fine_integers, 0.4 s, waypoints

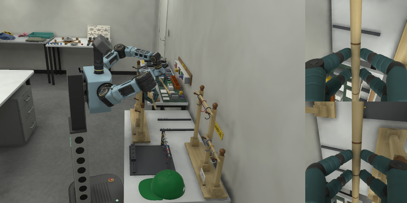R 394 -118 329, 33 -5 -94, -93 16 -33, 8, tips 19 -11 130, 19 13 130, -19 12 131, -19 -12 130. L 571 153 337, 32 -5 -94, -94 13 -33, 8, tips 18 11 130, 19 -13 131, -19 -13 130, -19 12 130. Base. Camera -175 -1638 1060, 32 85 -42, 94 -33 5
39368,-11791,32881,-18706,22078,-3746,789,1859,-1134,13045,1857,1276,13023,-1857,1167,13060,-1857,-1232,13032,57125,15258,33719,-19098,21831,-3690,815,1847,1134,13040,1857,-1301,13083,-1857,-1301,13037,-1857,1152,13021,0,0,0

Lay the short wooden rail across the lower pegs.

31198,-6376,35187,-20301,21234,-2719,0,1859,36,12540,1857,-490,12244,-1857,-706,12174,-1857,581,12165,50853,19218,43251,-19081,21879,-3628,0,1847,-150,12503,1857,622,12200,-1857,497,12185,-1857,-629,12184,2,10,1
